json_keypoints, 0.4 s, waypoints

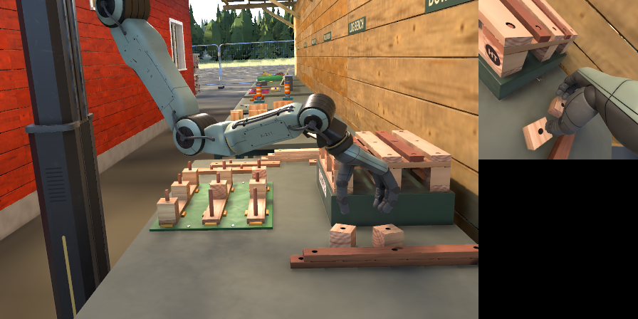R 639 -311 103, -1 1 -100, 99 11 -1, 68, tips 19 13 149, 27 99 150, 5 100 150, -16 100 145. Base. Camera 261 -1288 459, 9 97 -22, 99 -10 -5
{"arm": {"points": [639.8, -312.3, 222.8, 595.2, -316.0, 103.1, 682.3, -306.5, 102.4], "thumb": [19.3, 12.7, 148.6], "index": [27.1, 99.4, 149.8], "middle": [5.0, 99.5, 149.9], "ring": [-16.4, 99.5, 145.3]}, "base": [0.0, 0.0, 0.000]}

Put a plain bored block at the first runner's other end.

{"arm": {"points": [689.2, -345.3, 202.7, 645.9, -351.3, 82.7, 732.3, -338.8, 82.7], "thumb": [19.6, 12.5, 148.9], "middle": [5.0, 100.1, 149.8], "ring": [-16.4, 99.6, 145.3]}, "base": [-0.1, 0.0, 0.000]}
